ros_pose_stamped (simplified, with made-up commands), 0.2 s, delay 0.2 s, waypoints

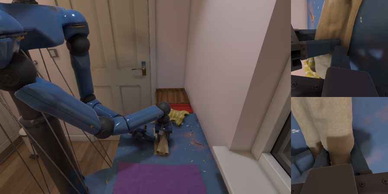R 531 60 835, 0 0 -100, 100 1 0, 41. L 470 62 846, 83 1 -56, -56 -1 -83, 0. Base. Camera 494 -612 1504, -7 87 -48, 100 6 -5
right_pose: {position: {x: 0.5308, y: 0.0605, z: 0.8350}, orientation: {x: -0.704, y: -0.710, z: -0.002, w: 0.000}}
right_gripper: {position: 0.0406}
left_pose: {position: {x: 0.4704, y: 0.0620, z: 0.8456}, orientation: {x: -0.629, y: 0.621, z: -0.328, w: 0.333}}
left_gripper: {position: 0.0000}
base: {forward: 0.0000, left: 0.0000, turn_left: 0.000}

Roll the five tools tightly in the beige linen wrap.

right_pose: {position: {x: 0.5307, y: 0.0605, z: 0.8351}, orientation: {x: -0.704, y: -0.710, z: 0.002, w: 0.000}}
right_gripper: {position: 0.0402}
left_pose: {position: {x: 0.4725, y: 0.0620, z: 0.8443}, orientation: {x: -0.628, y: 0.621, z: -0.329, w: 0.333}}
base: {forward: -0.0002, left: 0.0002, turn_left: 0.000}
